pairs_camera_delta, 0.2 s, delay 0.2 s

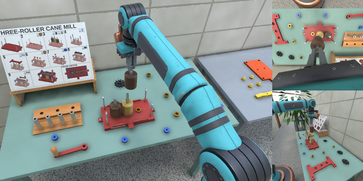R -22 -105 850, -4 70 72, -88 32 -35, 11. Camera 869, 4 -69 -72

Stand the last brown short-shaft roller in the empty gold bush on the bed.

position x=+42 y=+51 z=+58 rotation rx=+0.2 ry=-0.9 rz=-1.5 grip=-11
